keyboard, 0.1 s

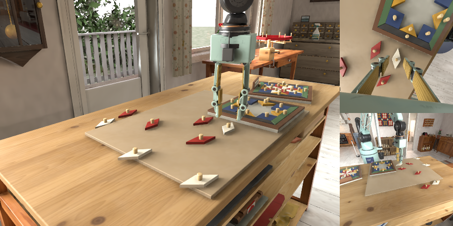R 189 291 803, 1 100 1, 89 0 -46, 56. Camera 1198, -1 35 94, 100 2 0

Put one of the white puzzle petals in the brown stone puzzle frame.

-
